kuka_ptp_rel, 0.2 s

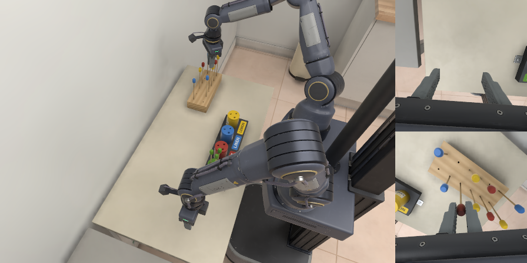R joints 23 36 24 83 -37 67 -27, 526 -309 218, 0 0 -100, 63 -78 0, 14. L joints 11 20 -13 119 -24 36 -4, 360 343 147, 0 0 -100, 0 -100 0, 70. Torso joints 583. Base. Camera 252 635 1023, 19 -56 -80, -94 -35 2

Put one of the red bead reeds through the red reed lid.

R: PTP_REL {A1 -1.86, A2 -3.55, A3 0.59, A4 -2.91, A5 2.42, A6 6.08, A7 0.56}
R: GRIP(10.1)
